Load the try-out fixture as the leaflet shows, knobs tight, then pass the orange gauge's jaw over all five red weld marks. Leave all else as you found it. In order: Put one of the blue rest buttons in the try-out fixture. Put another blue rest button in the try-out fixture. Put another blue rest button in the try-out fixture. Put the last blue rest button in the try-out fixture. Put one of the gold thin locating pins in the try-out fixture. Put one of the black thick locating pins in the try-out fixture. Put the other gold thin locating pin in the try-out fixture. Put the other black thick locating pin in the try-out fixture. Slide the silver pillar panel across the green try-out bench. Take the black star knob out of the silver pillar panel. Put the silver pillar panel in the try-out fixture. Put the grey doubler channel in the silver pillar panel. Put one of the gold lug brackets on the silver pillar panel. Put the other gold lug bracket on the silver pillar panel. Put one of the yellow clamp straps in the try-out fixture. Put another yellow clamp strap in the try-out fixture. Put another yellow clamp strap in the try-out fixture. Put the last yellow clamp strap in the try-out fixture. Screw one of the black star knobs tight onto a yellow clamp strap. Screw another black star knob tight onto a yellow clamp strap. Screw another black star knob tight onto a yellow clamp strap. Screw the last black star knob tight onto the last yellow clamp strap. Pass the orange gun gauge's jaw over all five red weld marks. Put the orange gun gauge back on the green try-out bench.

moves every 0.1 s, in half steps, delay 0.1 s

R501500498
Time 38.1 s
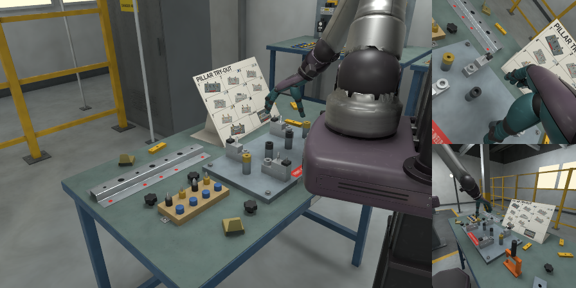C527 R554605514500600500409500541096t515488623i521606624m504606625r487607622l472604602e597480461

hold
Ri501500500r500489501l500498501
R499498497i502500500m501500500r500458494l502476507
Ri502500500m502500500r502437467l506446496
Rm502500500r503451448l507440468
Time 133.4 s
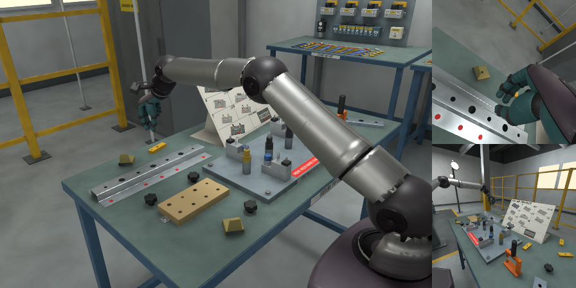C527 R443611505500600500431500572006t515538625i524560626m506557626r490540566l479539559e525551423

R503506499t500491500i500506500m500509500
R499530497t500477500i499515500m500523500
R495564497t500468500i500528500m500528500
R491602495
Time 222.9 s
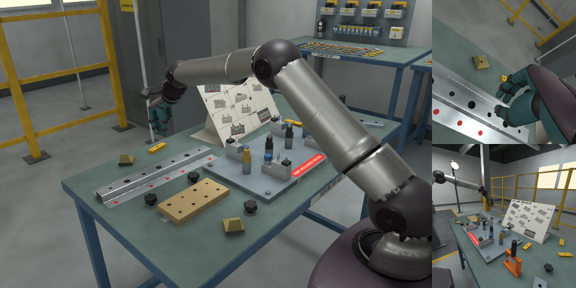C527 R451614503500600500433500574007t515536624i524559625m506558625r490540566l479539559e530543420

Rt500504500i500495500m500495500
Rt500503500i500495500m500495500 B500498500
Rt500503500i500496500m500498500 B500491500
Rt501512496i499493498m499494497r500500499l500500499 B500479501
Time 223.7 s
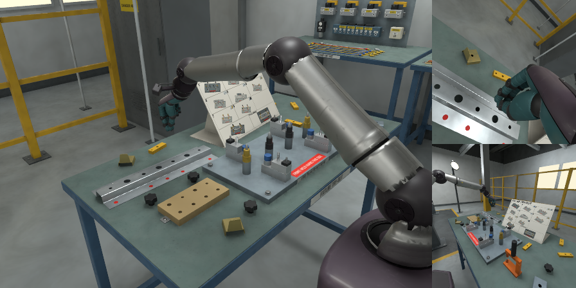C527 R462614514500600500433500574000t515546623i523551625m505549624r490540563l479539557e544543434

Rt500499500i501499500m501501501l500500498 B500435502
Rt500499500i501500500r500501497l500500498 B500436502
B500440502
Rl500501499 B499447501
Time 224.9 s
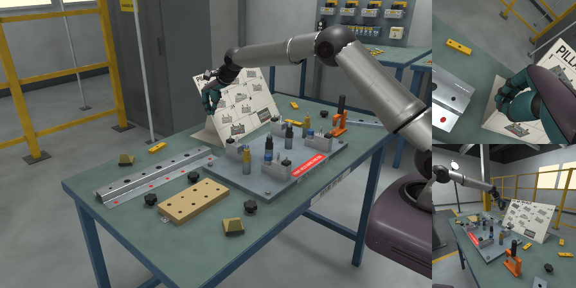C527 R492614542500600500432500574000t515543623i524552625m506551625r490541560l478540554e573543461

hold
hold
hold
R483508481t499498500i500501500m500503500r500500501l501500501
R459520462t499484502i501514502m500516502r500500502l501500502
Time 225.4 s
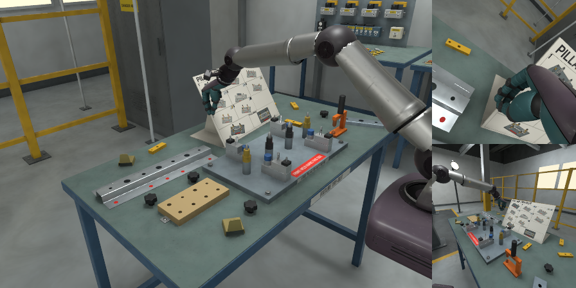C527 R492614543500600500432500574000t515543623i524552625m506551625r490541560l478540554e573543461

R428534435t499471502i502527502m500528502r500500503l501499504
R407544417t500468500i501529500m500529500r500501503l500499504
R393552404500502500500i499519499m500520499r500500502
R388556397i498510499r500500502
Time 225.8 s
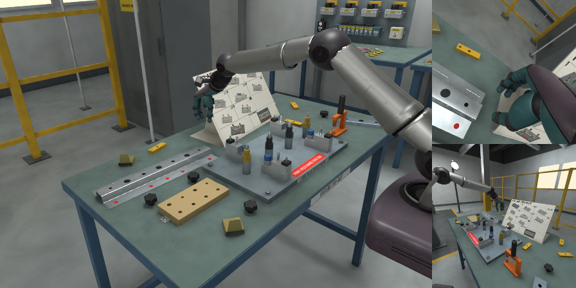C527 R481619533500600500432500574052t514513625i525580626m506581627r490542564l479539559e564546456

R386556396i499504499m500503499
R386556396r500499501
R386556396r500499501
R388554400
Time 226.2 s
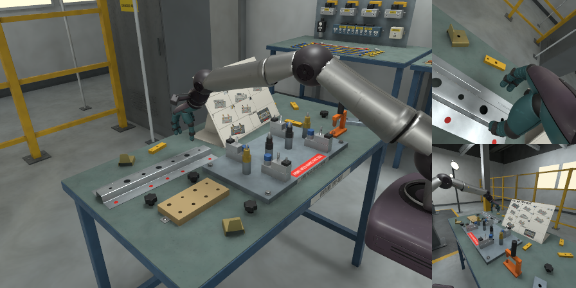C527 R463628517500600500433500574064t514507624i524586625m506586625r490541565l479539559e553556448

R402548409
R420538426
R451524452
R475512475
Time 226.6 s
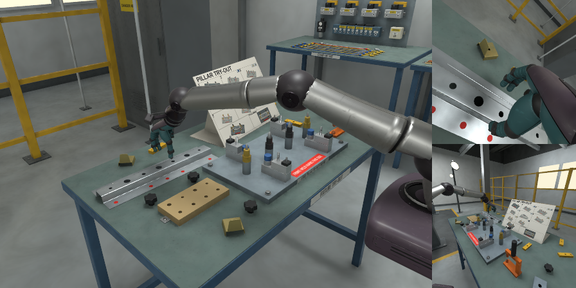C527 R447636503500600500433500574064t514507624i524586625m506586625r490540566l479539559e545568443

hold
hold
hold
hold
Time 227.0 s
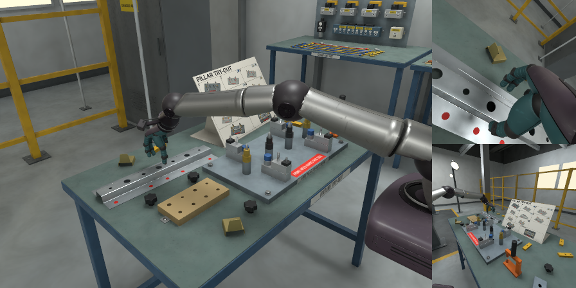C527 R445637501500600500433500574064t514507624i524586625m506586625r490540566l479539559e544570442

R503520499t501504500i500498500m500499500
R504544500499502502500t501510500i500495500m500496499r500500499l500500499
R504564500t501504500i500498500m500498500r500500501l501500500
R504566500t500510500i500494500m500494500r500500499l500501499
R503550499t500504500i500495500r500500501l500500501
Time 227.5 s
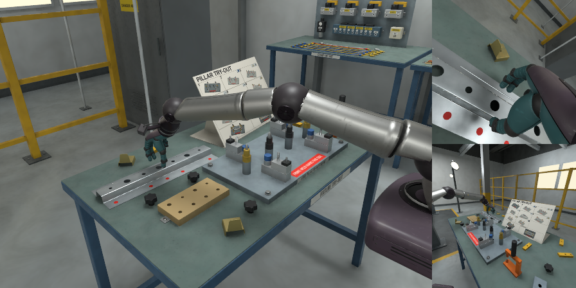C527 R445644501500600500434500575055t515514624i524583625m506583625r490540566l479539559e543573442

R503530499i500495500m500495500
Rt500498500i500495500m500495500
Ri500495500m500495500
Ri500495500m500495500
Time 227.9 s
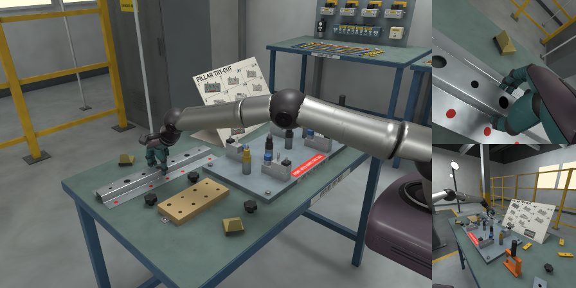C527 R445649501500600500434500575045t515516624i524576625m506577625r490540566l478539560e542575443

Rt500501500i500499500m500499500
Rt501514498i499494499m500495498r500500498l501500498
Rt502525495i499489498m500489497r500500497
R505498498t502531492i498485497m500486496r500500497l501500497
Rt502529492r500500497l501500497
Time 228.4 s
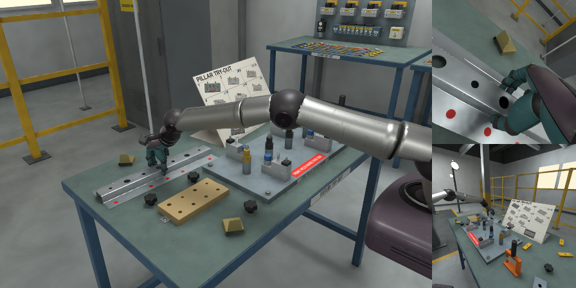C527 R445649501500600500434500575040t515519624i524574625m506574625r490540564l479539558e542575443

Rt502531491i498483496m499484495r500500497
Rt502530491r500500497l500500498
Rr500500497l500500498
Rl500500498
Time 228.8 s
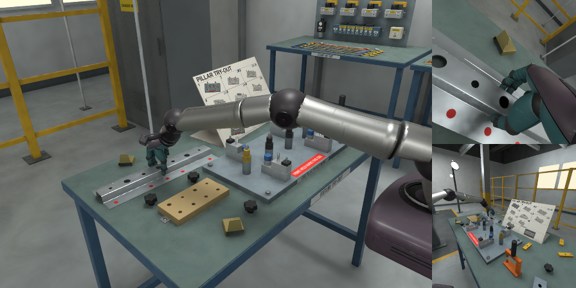C527 R445649501500600500434500575040t515520624i523574625m506574625r490540561l479539555e542575442

Ri499482496r500501497l500501498
R504496500
R504488500
R504464500r499501499l500501499
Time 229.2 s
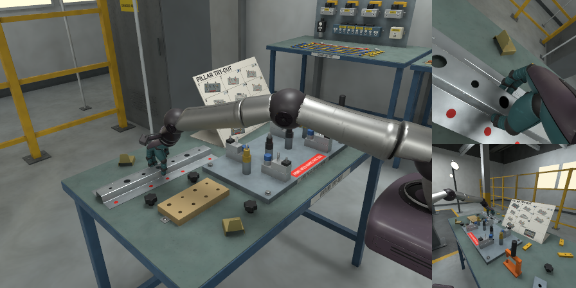C527 R445649501500600500434500575040t515520624i524574625m506575625r490541558l479540552e542575442

R504434500
R507392499
R512356500i498484496r500501499l500501499
R524356502t502518494i499490498m500490498
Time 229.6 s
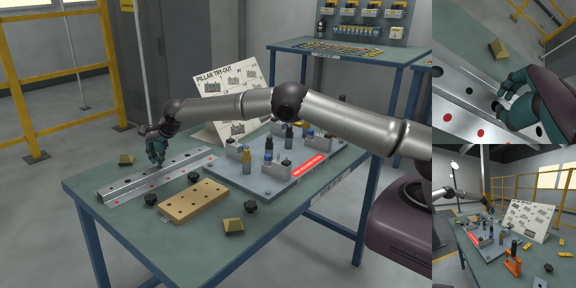C527 R446633501499600500434500575000t517547616i522558622m505559620r490542557l478541551e544568442

R529362505i499494499m500493499r500501499
R531384506t498484508i501504503m501504505r500498510l501498509
R526424503t498485508i501503503m501504505
Rt498490506i501502502m501502504
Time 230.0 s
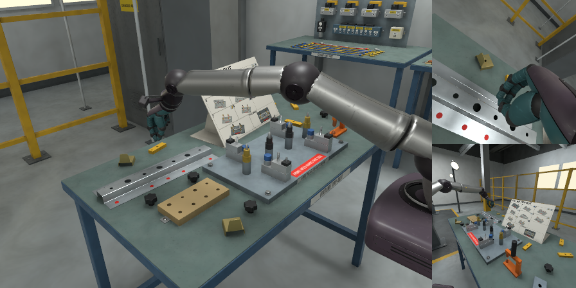C527 R450617502499600500434500575007t515538623i523560625m506559624r490540564l479539558e549557441

Rt500501502i501497501m500497501
Rt500505500i500495500m500495500
Rt500505500i500495500m500495500
Rt500490500i500508500m500509500
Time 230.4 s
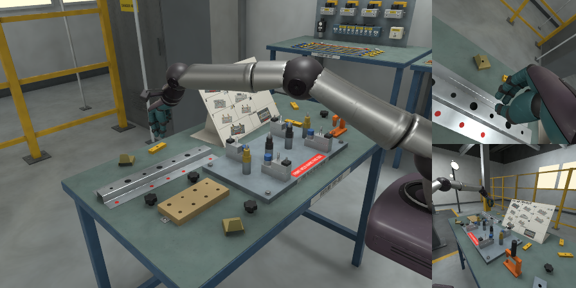C527 R450616502500600500434500575001t515540624i524556625m506555625r490540566l479539560e549556441

Rt500477500i500521500m500520500
Rt500470500i500528500m500526500
Rt500478500m500519500
Ri500511500m500513500
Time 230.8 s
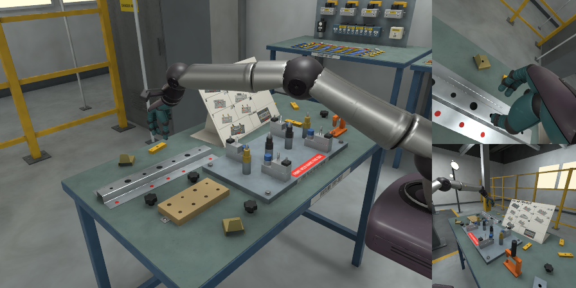C527 R450616502500600500434500575055t515512625i524583626m506580626r490540566l479539560e549556441

hold
hold
hold
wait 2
R498522499
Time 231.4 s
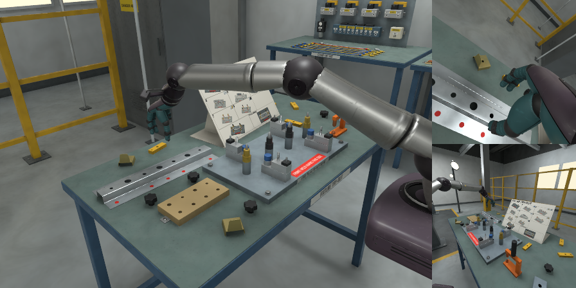C527 R450616502500600500434500575064t515508625i524586626m506586626r490540566l479539560e549556441

R495548497
R489584496
R486610497t500503500i500497500m500496500
R484626496
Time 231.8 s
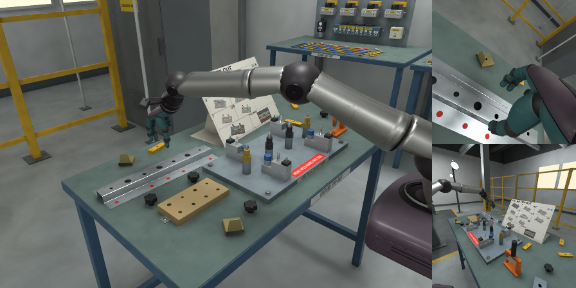C527 R448626502500600499434500575063t515508625i524586626m506586626r490540566l479539560e547561441

R484628496500498500500t500500499i500501500m500499500
R490612497t500506499i500499499m500498499r500500499l500500499
R496590498t500504500i500496500m500495500r500500499
R500558500502500501500t500505500i500496500m500495500r501500500
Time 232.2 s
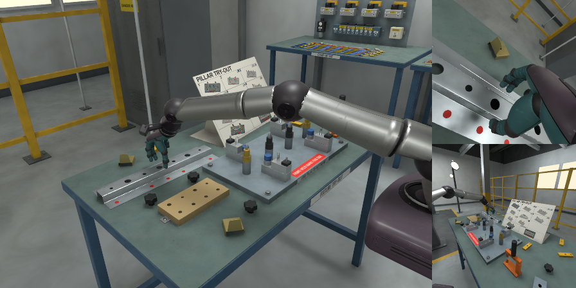C527 R446645501500600499433501574054t515513624i524583625m506581625r490540566l479539559e543572442

R503532499t500504500i500495500m500495500r500500501
Rt500504500i500495500m500495500
Rt500504500i500495500m500495500
Rt500504500i500495500m500495500
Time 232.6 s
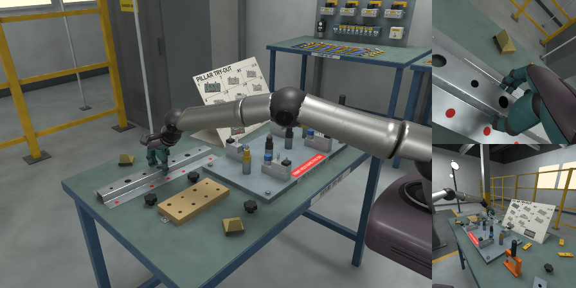C527 R446649502500600500433500574044t515517624i524577626m506576625r490540566l479539559e543574442

Rt500499500i500494500m500501500
Rt500505499i500497499m500497499r500500499
Rt501517497i499492498m500491497r500500497l500500498
Rt502528493i498487497m499485496
Rt502530492i498485497m499484495r500500497l501500497
Rt503530491i498484496m499483495r500500497
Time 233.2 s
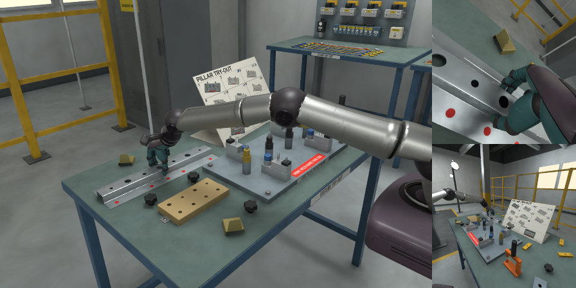C527 R446649501500600500433500574040t515519624i524575625m506575625r490540564l479540557e543574442

Rr500500497l501501498
Rr500500497l500500498
Ri499484497r500500497l500500498
hold
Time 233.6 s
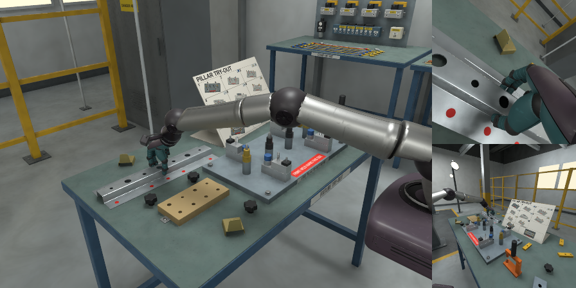C527 R446649501500600500433500574040t515520624i523574625m506574625r490540560l479540554e543574442

Rr500501497l500501498
R504500500
hold
R505500498r500501499l500501499
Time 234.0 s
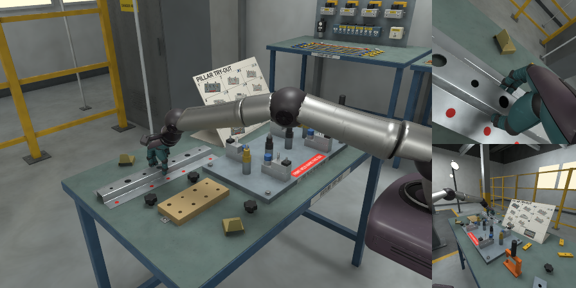C527 R446649501500600500433500574040t515520624i524574625m506574625r490541557l478541552e543574442

hold
hold
Rt502530491r499501499
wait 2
R504496500
R504490500
R504466500
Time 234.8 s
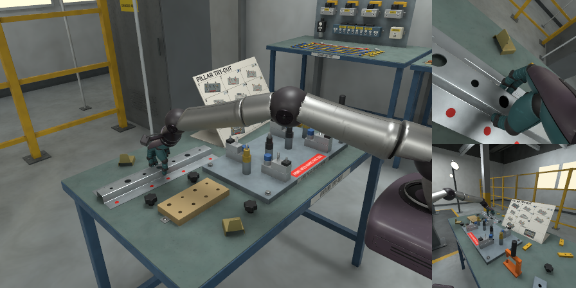C527 R446649501500600500433500574040t515520624i524575625m506575625r490542556l478542551e543574442

R507436499
R509392500
R511352501
R522354501t502520493i499487497m500488497r500501500
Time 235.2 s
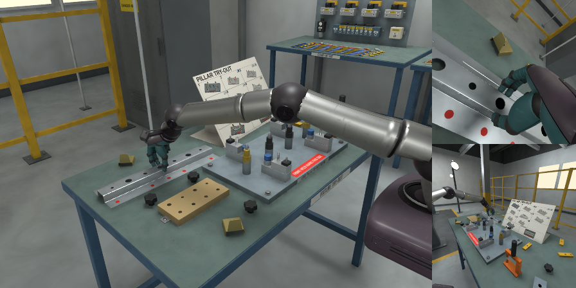C527 R446639502500600501433499574004t516542618i523562623m505561621r490542556l478542551e545566441

R529364505t501508498i499492498m500493499
R531384506t498484509i501504503m501504505r500498510l501497508
R526422503t498485508i501503503m501504505
Rt498490506i501501502m501502503
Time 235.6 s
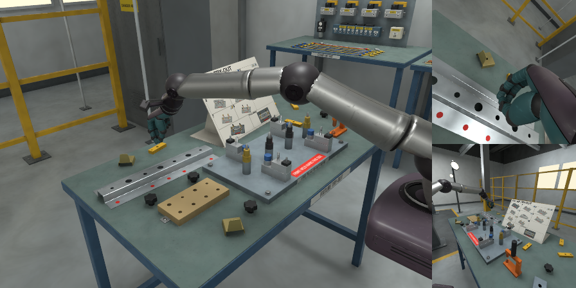C527 R450618502500600500433499574001t516542621i523559624m506558623r490541561l479539556e549556441

Rt500501502i501497501m500497501
Rt500504500i500495500m500495500
Ri500497500m500498500
Rt500485500i500513500m500514500
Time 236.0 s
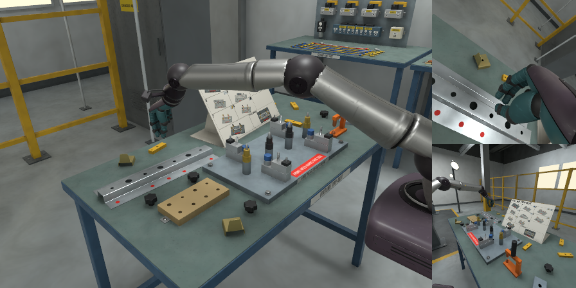C527 R451616502500600500433500574002t515539624i524557626m506555625r490540566l479539559e550555441

Rt500472500i500521500m500527500
Rt500471500i500526500
Ri500518500m500517500
hold
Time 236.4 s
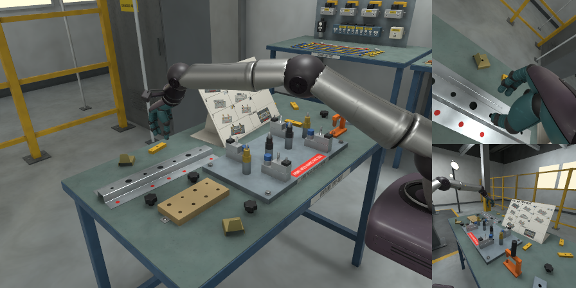C527 R451616502500600500433500574053t515512625i524581626m507580625r490540566l479539559e550555441

hold
hold
hold
hold
R498522499
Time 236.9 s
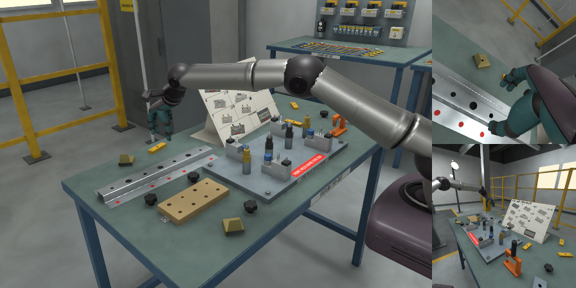C527 R451616502500600500433500574064t515507624i524586626m507586625r490540566l479539559e550555441

R495548497
R489586496
R484610496t500503500i500496500m500497500
R483626498t500506500i500499500
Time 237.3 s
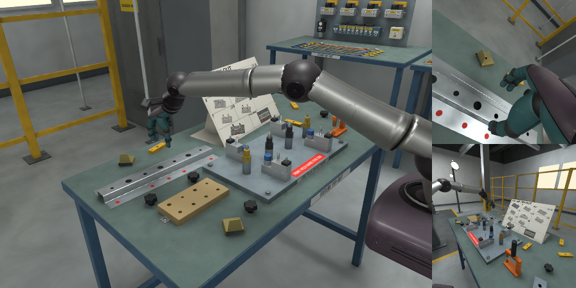C527 R449626502500600500433500574062t515508624i524585626m507585626r490540566l479539559e547560441

R483628498t500503500i500497500
R490612497t500506500m500497500
R495588497t500504500i500496500m500495500
R501556498t500504500i500496500m500495500
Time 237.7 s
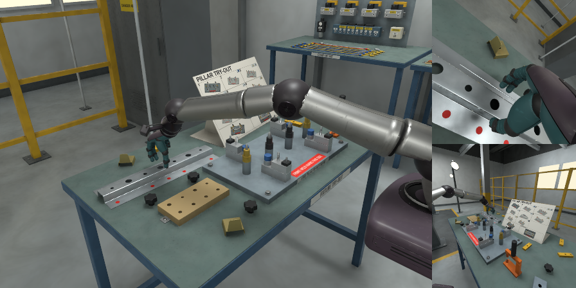C527 R447645502500600500433500574052t515514624i524582626m507581626r490540566l479539559e543571442

R503532499t500504500i500496500m500495500
Ri500495500m500495500
R503504499t500504500i500494500m500494500
Rt500499500i500494500m500499500
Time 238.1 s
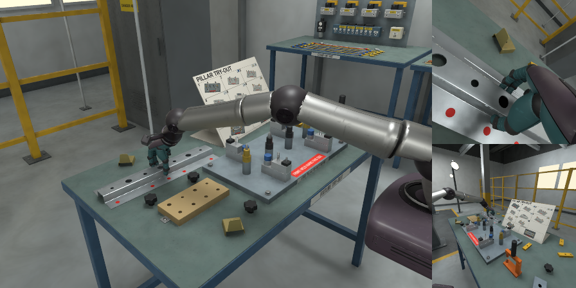C527 R447649502500600500433500574044t515517624i524576626m507576626r490540566l479539559e543573442

Rt500501500i500498500m500498500
Rt501513498i499494499m500493498r500500499l500501499
Rt502525494i499488497m499487496r500500497l501500498
Rt503532491i498484496m499484494l501500497
Rr500500497l501500497
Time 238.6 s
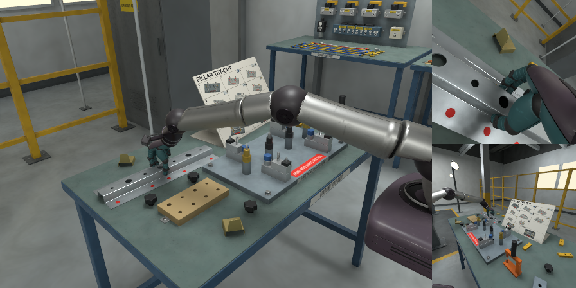C527 R447649502500600500433500574040t515519624i524575625m506575625r490540563l479539557e543573442

Rt503531491i498483496m500483495r500500497
Rr500500497l500500498
Rr500500497l500500498
hold
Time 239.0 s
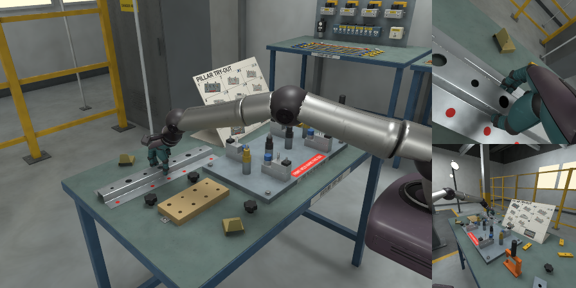C527 R447649502500600500433500574040t515520624i523574625m507574625r490540560l479539554e543573442

Rr500501497l500501498
R503496499
R503488499
R503464499r500501499l500501499
R504434500
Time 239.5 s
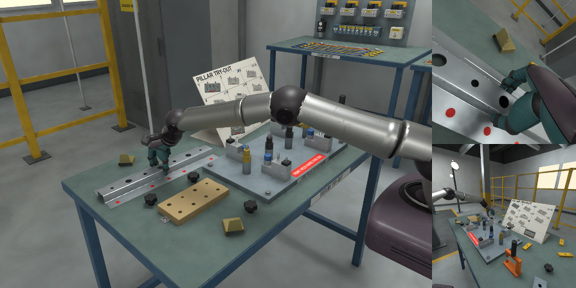C527 R447649502500600500433500574040t515520624i524574625m507574626r490541557l478540552e543573442

R509392500
R513356501r500501499l500501499
R524358502t501517494i499489498m499490497
R529362505i500492499m499493499r500501499
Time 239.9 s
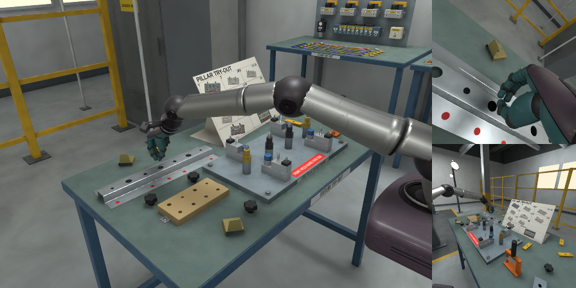C527 R448633502500600500433499574000t518548616i522559622m506558620r490542556l478542551e546563441

R531386506t497484508i502504503m500504505r500498510l501497509
R525426505t498486508i502503503m501504505
Rt498490506i501501502m501502504
R506488501t500501502i500497501m500497501
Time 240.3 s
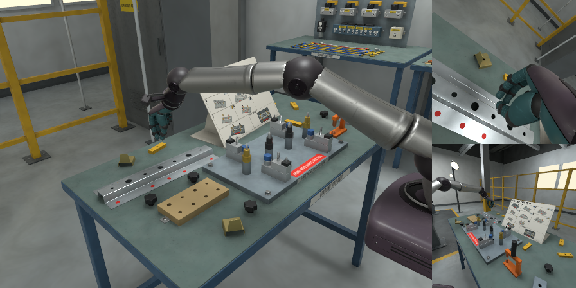C527 R451617502500600500433500574009t515536624i524561625m506559625r490540565l479539559e550555441

Rt500506500i500494500m500495500
Rt500506500i500494500m500494500
Rt500501500i500497500m500499500
Rt500484500i500513500m500515500
